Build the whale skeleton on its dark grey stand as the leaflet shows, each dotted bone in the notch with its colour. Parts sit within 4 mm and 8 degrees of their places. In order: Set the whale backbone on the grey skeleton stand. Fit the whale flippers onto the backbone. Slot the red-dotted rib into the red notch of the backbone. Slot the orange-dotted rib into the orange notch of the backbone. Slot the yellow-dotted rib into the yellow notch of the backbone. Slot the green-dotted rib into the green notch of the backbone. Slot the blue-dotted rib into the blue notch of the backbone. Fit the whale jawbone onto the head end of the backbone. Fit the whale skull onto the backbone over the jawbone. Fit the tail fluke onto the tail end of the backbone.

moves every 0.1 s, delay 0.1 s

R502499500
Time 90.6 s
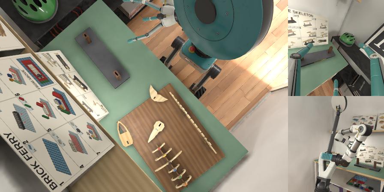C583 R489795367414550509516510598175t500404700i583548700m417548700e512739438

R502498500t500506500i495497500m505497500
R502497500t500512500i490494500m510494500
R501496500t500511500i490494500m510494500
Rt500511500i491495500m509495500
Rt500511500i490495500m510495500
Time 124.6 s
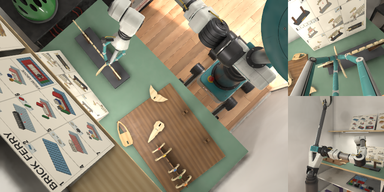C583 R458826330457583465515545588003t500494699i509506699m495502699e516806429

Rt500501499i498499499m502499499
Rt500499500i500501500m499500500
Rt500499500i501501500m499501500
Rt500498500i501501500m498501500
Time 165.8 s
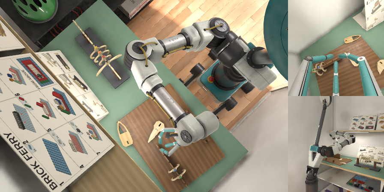C583 R523812231456584470529545584021t500483700i514509700m486508699e495766321

R545511437
R541514443498499500500
R537516450498499500500e542470470
R529519461
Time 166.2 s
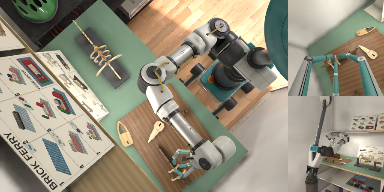C583 R537817209456584469529546584021t500483700i514509700m486508699e509766299

R522519471
R514522482
R507523489
R504514496
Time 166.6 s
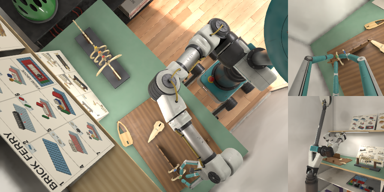C583 R544824199456584469529547584021t500483700i514509700m486508699e519759291

hold
hold
hold
hold
R501499500
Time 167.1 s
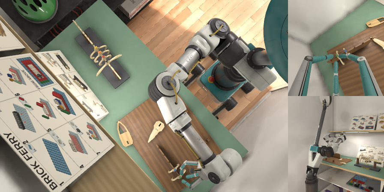C583 R545827199456584468529547583021t500483700i514509700m486508699e519761290

hold
R501500500
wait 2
R496506496
R492512493
R492516494
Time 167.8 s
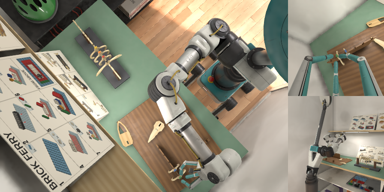C583 R544828198456584468529547583021t500483700i514509700m486508699e519762290

R496516497
R501512499499500500500
R502509500t500504500i497498500m501499501
R501506500t500506500i495497500m503498501
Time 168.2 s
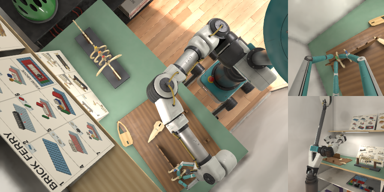C583 R542834197456584468529547583020t500483700i514509700m486508699e518765289

R501504500t500506500i495497500m504498500
Rt500506500i495497500m505497500
Rt500506500i495497500m505497500
Rt500501500i499499500m505498500
